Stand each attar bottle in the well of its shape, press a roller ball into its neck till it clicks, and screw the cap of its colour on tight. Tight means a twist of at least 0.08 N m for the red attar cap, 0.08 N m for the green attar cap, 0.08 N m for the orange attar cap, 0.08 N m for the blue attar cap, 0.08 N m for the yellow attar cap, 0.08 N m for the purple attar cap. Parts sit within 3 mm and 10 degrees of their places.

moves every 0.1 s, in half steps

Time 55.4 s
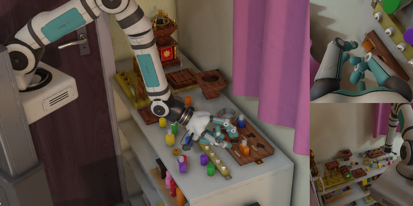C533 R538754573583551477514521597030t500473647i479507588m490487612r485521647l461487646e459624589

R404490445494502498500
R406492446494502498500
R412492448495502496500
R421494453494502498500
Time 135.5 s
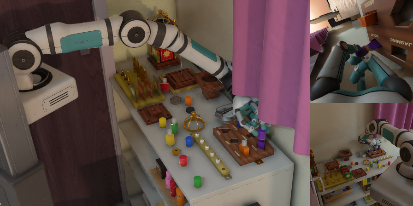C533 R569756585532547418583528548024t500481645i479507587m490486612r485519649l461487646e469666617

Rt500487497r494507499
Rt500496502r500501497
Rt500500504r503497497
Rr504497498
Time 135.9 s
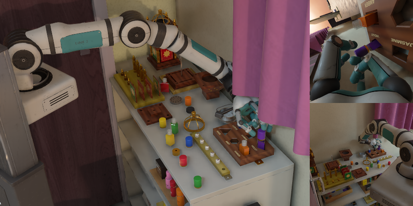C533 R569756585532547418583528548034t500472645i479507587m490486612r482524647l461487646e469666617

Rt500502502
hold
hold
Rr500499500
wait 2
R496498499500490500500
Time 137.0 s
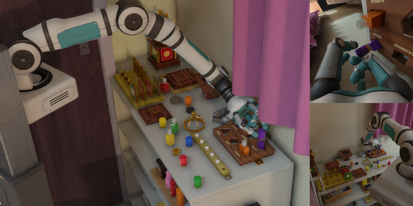C533 R569755584552546428568528568030t500474647i479507587m490486612r484521646l461487646e468652614

R490496492499448497500
R492498491499448497500
R494500494499450497500
R496498494501452503500
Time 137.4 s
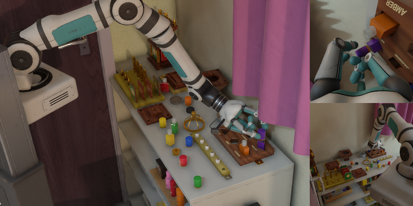C533 R568755584576545453539528588030t500474647i479507587m490486612r484521646l461487646e466641606

R497496495504450508500
R498494493504452512500
R499494491504454514500
R501494492504458514500
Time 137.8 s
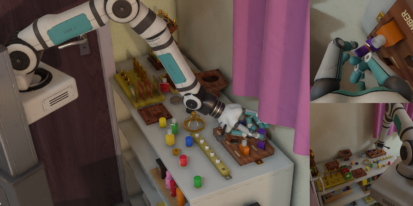C533 R568755583583553482504527596030t500474647i479507587m490486612r484521646l461487646e465634595

R500494494501460509500
R499494496500460506500
R499496496500460506500
R500494494501462504500
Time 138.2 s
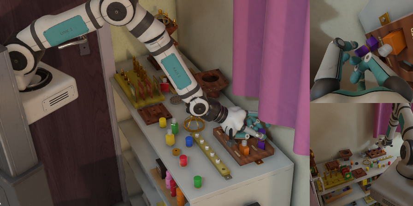C533 R568755583581558506474525593030t500474647i479507587m490486612r484521646l461487646e463632585

R500496494501462503500
R500496494499460502500
R499498496499458502500
R501496496499456502500
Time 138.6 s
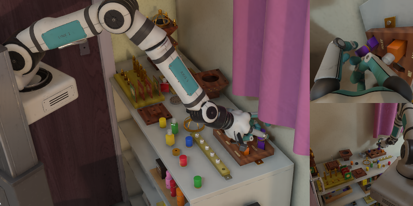C533 R569755582575560529449525582030t500474647i479507587m490486612r484521646l461487646e463635577

R501498496500452500500
R502498494501448498500
R502500494504446495500
R502500494507448492500
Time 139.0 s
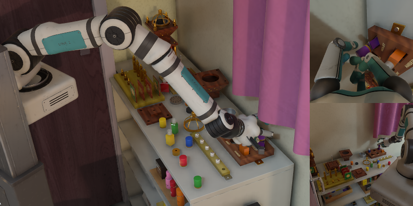C533 R570755581560558555422525558030t500474647i479507587m490486612r484521646l461487646e464645569

R499502496511452491500
R501500496513456492500
R501500496511462493500
R503498497508470494500
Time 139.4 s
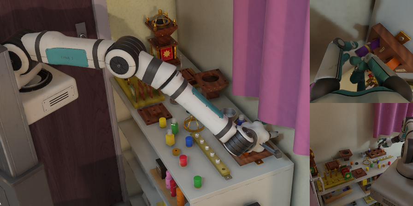C533 R570755581541550576409526532030t500474647i479507587m490486612r484521646l461487646e466665563

R500496500506482496500
hold
hold
hold
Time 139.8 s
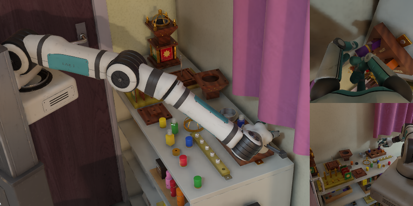C533 R570755581535548580407527525030t500474647i479507587m490486612r484521646l461487646e465674563

R498498499t500504500r503497500
Rt500510500r506493501
Rr506493500
Rr504494500
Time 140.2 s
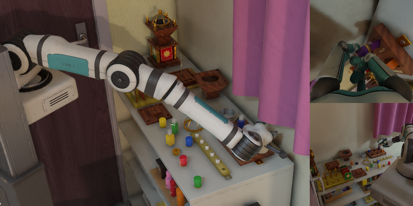C533 R570755581536548580407527525022t500481647i479507587m490486612r488517648l461487646e465674563

Rt500505499r504493498
Rt500507498r506490497
Rt500510496r508487494
Rt500512494r509485492
Rt500514492r510483490
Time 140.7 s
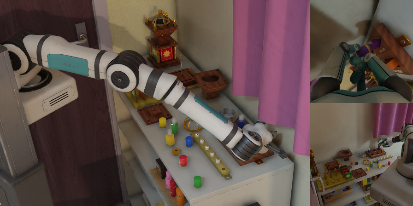C533 R570755581536548580407527525020t500482648i479507587m490486612r489516649l461487646e465674563

Rt500515490
hold
hold
R497498501497508501500
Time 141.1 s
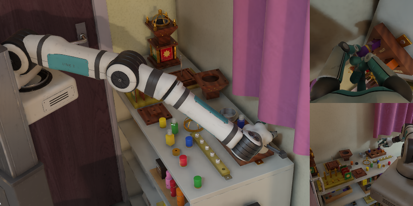C533 R570755581536548580407527525019t500484646i479507587m490486612r489517649l461487646e465674563

R495496503495520503500
R494496504490530505500
R492496504487536506500
R492496506489542507500
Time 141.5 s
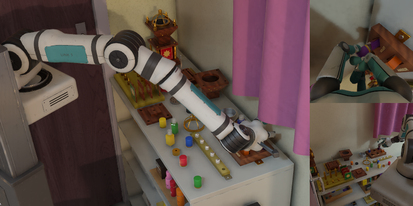C533 R570755581549553569413526542019t500484646i479507587m490486612r489518649l461487646e465656565

R492496506491544508500
R492496506491544508500
R492498506494544504500
R494498506497544503500
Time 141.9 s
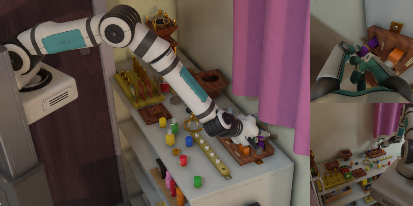C533 R569755582566559547430525567019t500484646i479507587m490486612r489518649l461487646e464640571

R494498506499546502500
R496498507501544498500
R496498507499540497500
R496500505499540497500
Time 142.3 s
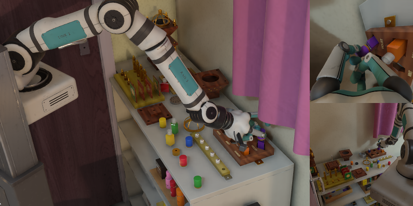C533 R568755582577559524455525586019t500484646i479507587m490486612r489518649l461487646e463634579

R496500505501540496500
R496500505501538496500
R498500506499538496500
R497500508498538493500
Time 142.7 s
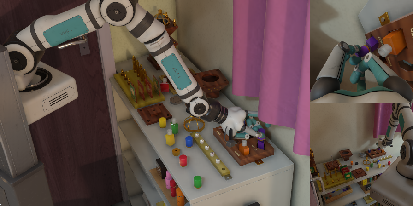C533 R568755583582557501481525595019t500484646i479507587m490486612r488517649l461487646e464632587

R497500508497540489500
R500500506498544487500
R500502506496544486500
R500500506494544485500
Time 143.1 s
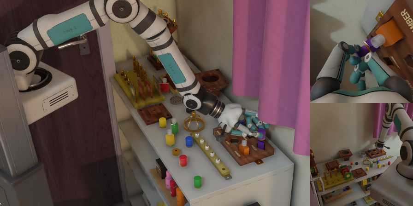C533 R568755584583550475513526596019t500484646i479507587m490486612r488517649l461487646e465635598

R501500504494546487500
R503500505496546492500
R503498505499546497500
R504496506501548503500
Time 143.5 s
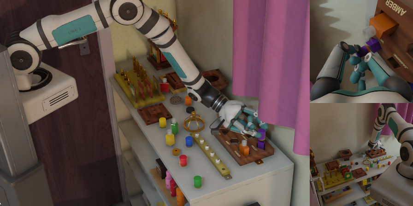C533 R568755584572545448544527585019t500484646i479507587m490486612r488517649l461487646e467642608

R504496506501548503500
R505498504502546501500
R505498504500546500500
R503498503500546500500
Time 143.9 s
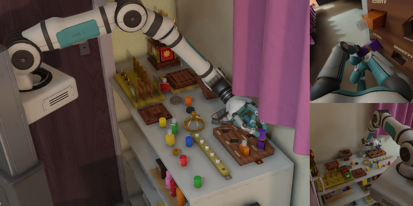C533 R569755585550547427570527566019t500484646i479507587m490486612r489518649l461487646e468653615

R503498503500540500500
R502498501500530500500
R499500497500518500500
hold
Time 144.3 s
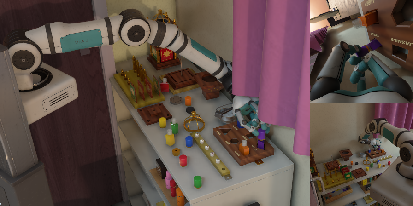C533 R569755585532547418583528549019t500484646i479507587m490486612r488517649l461487646e469665617

R497498497
hold
R499498497t500494500r499502500
Rt500484499r497504500
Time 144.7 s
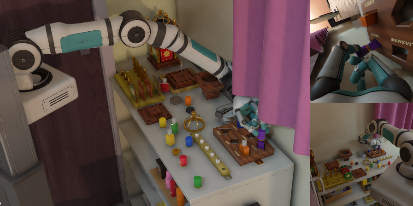C533 R569756585532547418583528548022t500481645i479507587m490486612r487518649l461487646e469666617

Rt500487497r497505500
Rt500489499r498503501
Rt500500501r499501499
Rt500503503
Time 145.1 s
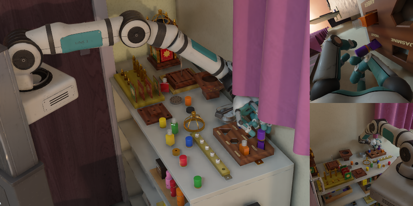C533 R569756585532547418583528548032t500470645i479507587m490486612r485521649l461487646e469666617

Rr500500498
Rr499500498
hold
hold
R496498499501488498500
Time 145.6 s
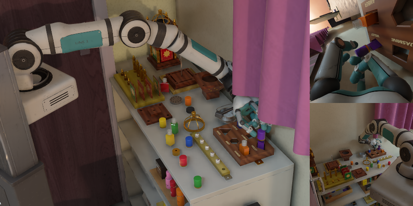C533 R569755585532547418583528548030t500473646i479507587m490486612r485521647l461487646e469666617

R495496496501476498500
R494494494498464499500
R492496493498452499500
R490498492501448498500
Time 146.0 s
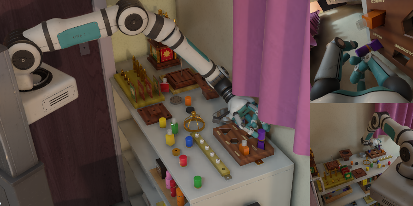C533 R569755584549546426572528564030t500473646i479507587m490486612r485521647l461487646e468652614

R490496492501448498500
R492498493499448497500
R494498494499450497500
R496498494502450501500
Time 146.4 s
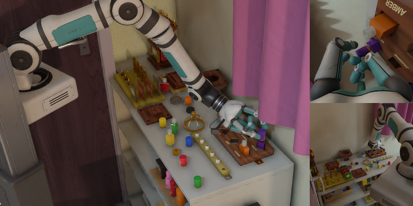C533 R568755584574545450542527586030t500473646i479507587m490486612r485521647l461487646e466641606

R498494493504450508500
R496494492504452512500
R498494493504454514500
R500494494502456513500
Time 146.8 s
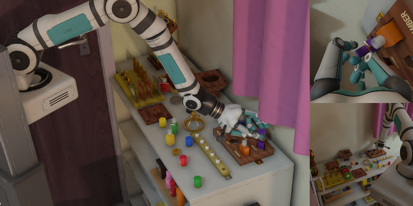C533 R568755583583552483504526597030t500473646i479507587m490486612r485521647l461487646e465634594

R501494492501458509500
R500496494502460507500
R502494494500462506500
R502494494499462504500
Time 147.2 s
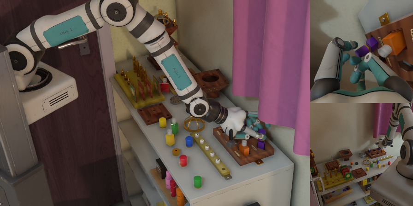C533 R568755582582557505477525594030t500473646i479507587m490486612r485521647l461487646e463632585

R499496496499460502500
R499496496499458502500
R499496496499458502500
R502498494499458502500
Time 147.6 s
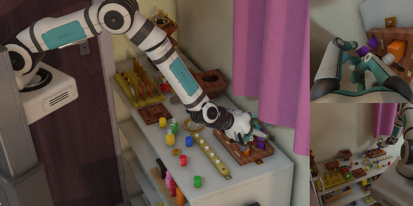C533 R569755582575559530447525581030t500473646i479507587m490486612r485521647l461487646e463635576

R502498494502452501500
R502498494503448497500
R502500494504446495500
R501500496507448492500
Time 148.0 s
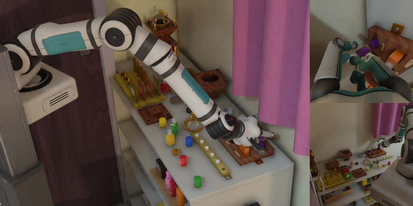C533 R570755581559558556422525557030t500473646i479507587m490486612r485521647l461487646e464646568

R501500496511452491500
R501500496511456491500
R501500496511464493500
R501500496510472495500
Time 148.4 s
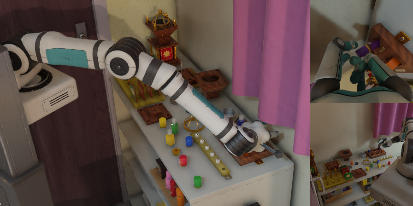C533 R570755581542551575409526534030t500473646i479507587m490486612r485521647l461487646e466666563

R500498500506482496500
hold
hold
hold
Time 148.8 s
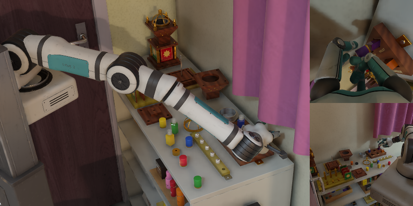C533 R570755581535547581407527524030t500473646i479507587m490486612r485521647l461487646e465675563

Rt500507500r504495500
Rt500511500r506492500
Rt500509500
Rt500505500
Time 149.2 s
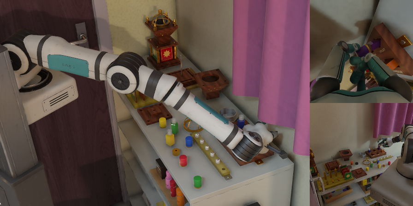C533 R570755581535547581407527525022t500481647i479507587m490486612r488517648l461487646e465675563

Rt500507499r506492497
Rt500510497r508489495
Rt500513495r509486494
Rt500514492r509484491
Rt500514490r509482489
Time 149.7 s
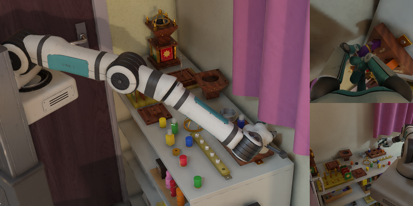C533 R570755581535547581407527525020t500483648i479507587m490486612r489518649l461487646e465675563

Rt500514489r508481490
hold
hold
R496496501497510501500
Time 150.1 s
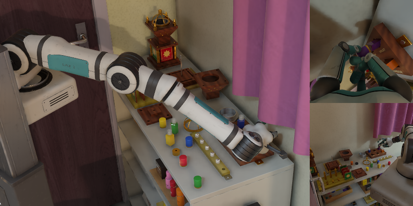C533 R570755581535547581407527525019t500486644i479507587m490486612r488518650l461487646e465675563

R496496501495520503500
R492494504490528505500
R492494504487536506500
R492494504489540507500
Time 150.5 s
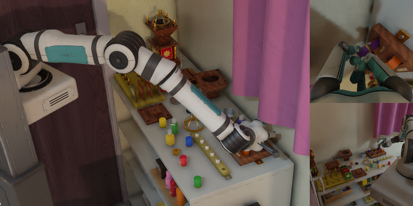C533 R570755581549553569413526542019t500486644i479507587m490486612r487518650l461487646e465656565

R492496504491542508500
R492496506491544508500
R492496506494546506500
R492496506497546503500
